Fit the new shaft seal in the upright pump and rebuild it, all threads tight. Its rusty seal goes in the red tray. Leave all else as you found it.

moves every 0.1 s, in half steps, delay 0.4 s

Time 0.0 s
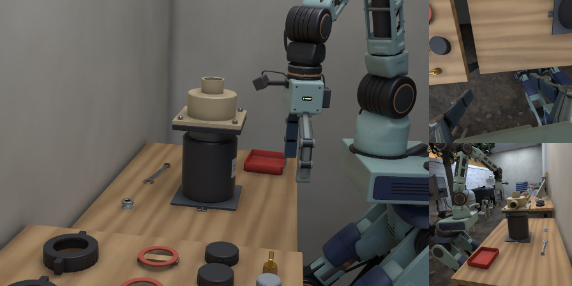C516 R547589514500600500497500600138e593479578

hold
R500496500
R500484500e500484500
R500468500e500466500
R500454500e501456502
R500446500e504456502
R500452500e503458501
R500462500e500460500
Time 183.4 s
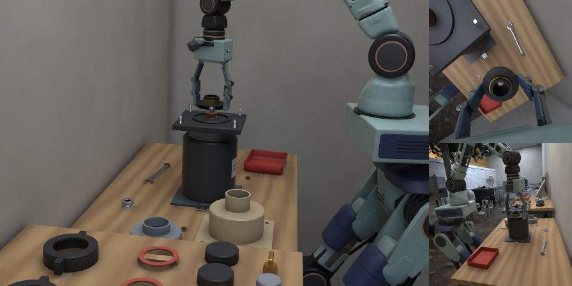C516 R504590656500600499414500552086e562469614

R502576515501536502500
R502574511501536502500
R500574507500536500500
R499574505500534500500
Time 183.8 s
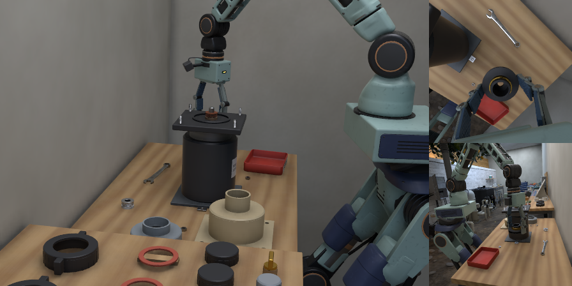C516 R504606662500600500432500573086e553477618

R499568503501532502500
R501556502501526502500
R498540501500516500500e480530502
R500528500500508500500e487522501
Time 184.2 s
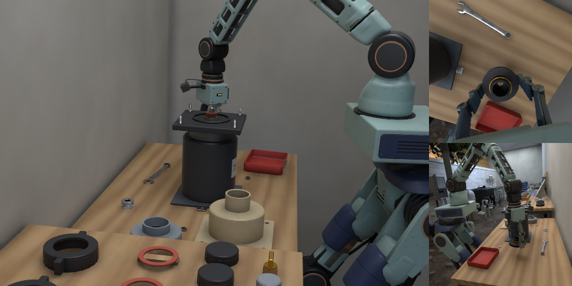C516 R504623665500600500455500589086e545488622

R502522499e492516502
hold
R500504500
hold
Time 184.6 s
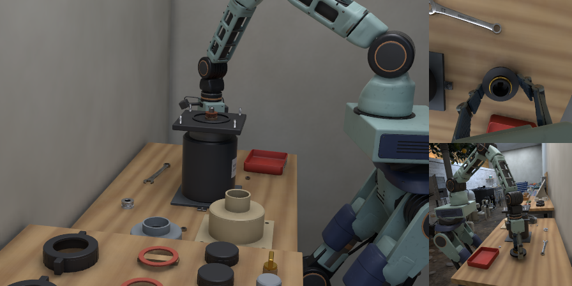C516 R504635665500600500473500596086e539496624

hold
hold
R500502500500500500510
hold
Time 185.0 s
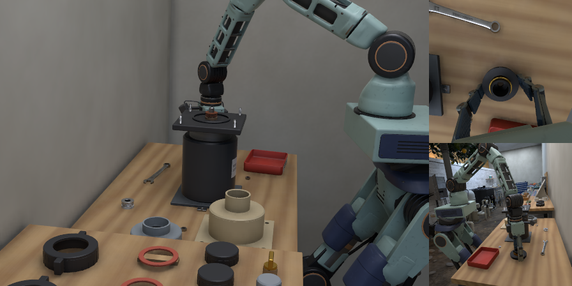C516 R504638665500600500474500597086e538498624

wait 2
R502496499
R502488499
R500476500500500500460
R500460500500500500460
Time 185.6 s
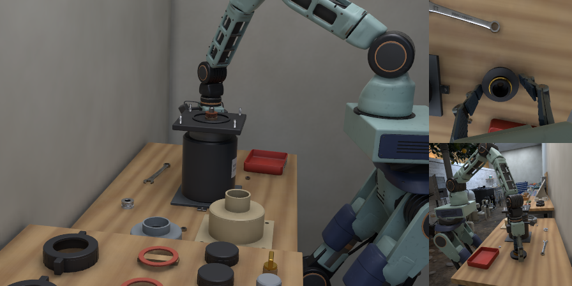C516 R504638665500600500475500597097e538498624

R499446498500500500460
R501428497500500500460
R501410495500500500471
R500400488
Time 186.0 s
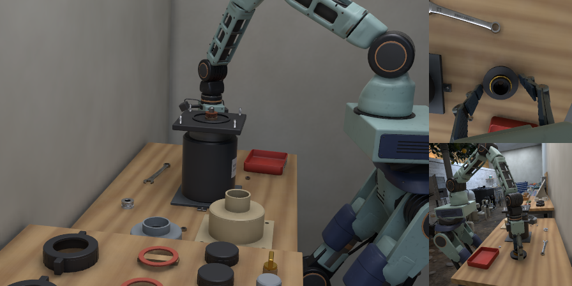C516 R504636665499600500474500597096e539496623

R500400484
R501402478
R501404474e538452458
R499404463
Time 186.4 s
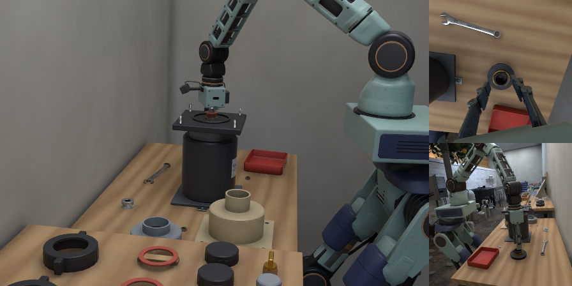C516 R504620665499600500474499597049e545486619

R500410453
R503420442
R501426432
R501438420
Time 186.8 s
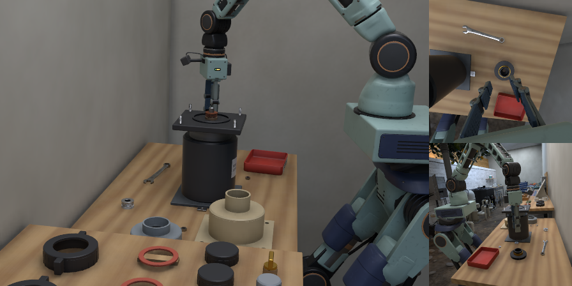C516 R504599660499600501474499597048e554474611

R501452413
R502464406
R501474401
R503484400
